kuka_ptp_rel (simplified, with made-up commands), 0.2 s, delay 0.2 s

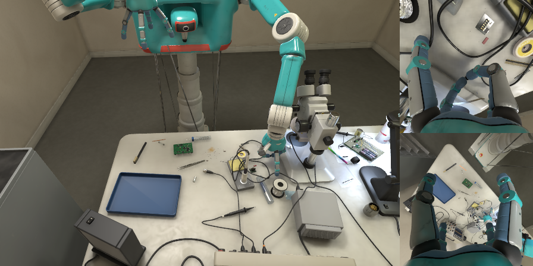R joints 93 37 -48 96 101 -115 -8, 409 -94 467, 0 0 -100, 0 100 0, 126, tips 0 -73 123, 72 0 123, 0 72 123, -72 0 123. L joints 77 35 -120 50 -61 49 -65, 550 327 33, -2 4 -100, 5 -100 -4, 4, tips 0 9 110, 82 0 119, 0 -8 110, -80 0 119. Torso joints 501. Camera 1135 58 760, -71 -1 -71, 2 100 -3

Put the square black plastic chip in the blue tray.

L: PTP_REL {A1 1.23, A2 0.82, A3 -0.45, A4 2.42, A5 -0.48, A6 -0.26, A7 1.51}
L: GRIP(0.0)
